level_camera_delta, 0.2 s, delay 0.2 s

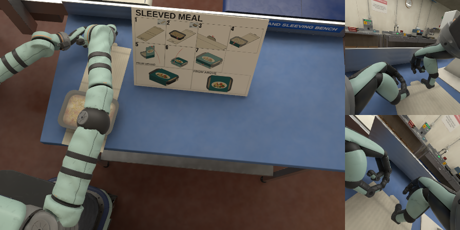R -223 1039 606, -2 100 -5, 20 5 98, 18, tips 14 18 91, 14 61 92, 5 37 62. L -276 1035 601, 77 62 -16, -20 0 -98, 0, tips 14 -34 90, 16 -43 92, 5 -37 62. Base. Camera 1963, 1 96 29, 100 -1 0

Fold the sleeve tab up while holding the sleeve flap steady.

R500503499500500500501t500499500i499500500m500501500 L500503500t501498499i500503499m500500496 B500500500
